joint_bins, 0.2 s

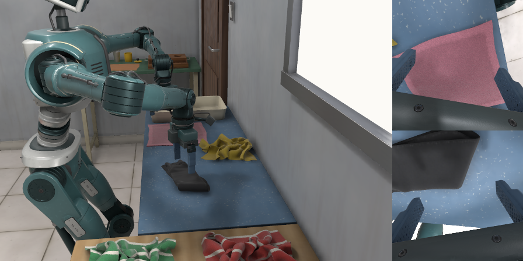R joints 94 55 -111 118 -96 73 -136, 387 -223 902, 0 1 -100, 33 -95 -1, 100. L joints 92 48 -104 128 84 -79 -44, 341 158 932, 1 -1 -100, -82 57 -1, 109. Torso joints 416. Base. Camera 314 -1292 1428, 10 93 -37, 99 -11 -2

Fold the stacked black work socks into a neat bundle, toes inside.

129 134 128 126 129 129 121 231 128 128 128 128 128 128 113 253 128 128 128 128
